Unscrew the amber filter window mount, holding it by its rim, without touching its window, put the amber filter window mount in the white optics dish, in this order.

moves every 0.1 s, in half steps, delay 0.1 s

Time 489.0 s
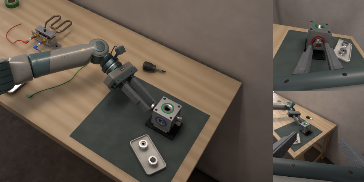C552 R580645299488543589599506511128e545678201 L526713399576537446446489416037e401678397

L507496499607500430500
R499500497 L504494500612500426500
L502492501609500426500
L499490502605500429500
R496496500 L498492503587500441500e479592428
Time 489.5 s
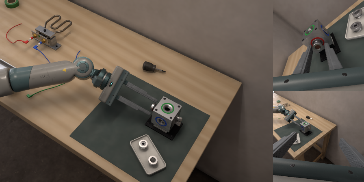C552 R580645298488543589599507510128e544678200 L528712399593524473464576446037e384694393

L498496503560500460463e494570437
L497498501513500489500e503518483
L498500496465500521500
L498502496428500546500
L496504495405500561500
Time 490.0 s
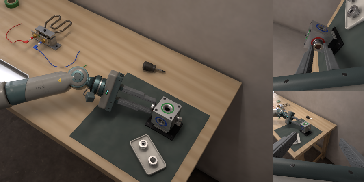C552 R580645298488543589599506510128e545678200 L527712399592527471460568439029e384696391

R498498499 L496502495396500570500
L495502493392500572500
L495500493394500573500
L495500493401500568500
L494498494413500559500
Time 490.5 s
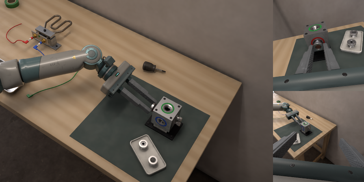C552 R580645298488543589599506510128e545678200 L527712398576536446446489417029e400680397

L493498496438500545500
L491498500461500528500
hold
L493498501493500505500
hold
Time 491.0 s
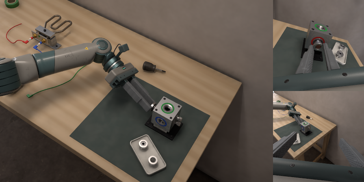C552 R580645298488543589599506510128e545678200 L526712398568533435452453426029e411674394

hold
hold
L492496502
R497498498 L483496506500498500500
L465496512497494510500
L452496512491490520500
